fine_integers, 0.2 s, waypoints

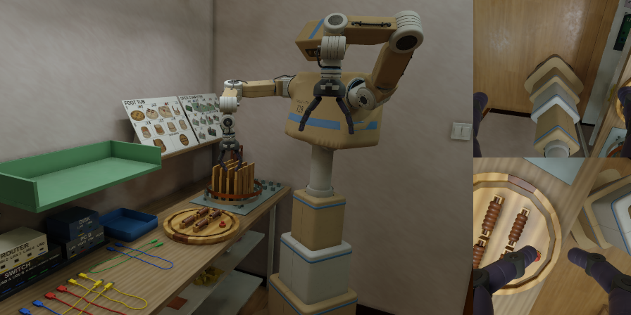R 381 -187 282, -13 -9 -99, -87 49 7, 30, tips 0 -23 146, 0 23 147. L 336 404 560, 0 0 -100, 77 -64 0, 126, tips 0 75 146, 0 -74 147. Base. Camera 1037 1230 716, -42 -88 -24, -90 43 2
38068,-18703,28245,15140,-25695,228,3006,0,-2326,14558,0,2341,14659,33585,40355,55991,28442,13268,-13,12610,0,7455,14602,0,-7404,14656,0,0,0

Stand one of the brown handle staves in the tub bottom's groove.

36234,-22471,28229,14901,-26093,357,3054,0,-2367,14556,0,2383,14598,33543,40263,56044,28460,13272,-15,12610,0,7457,14601,0,-7406,14654,-17,-15,2
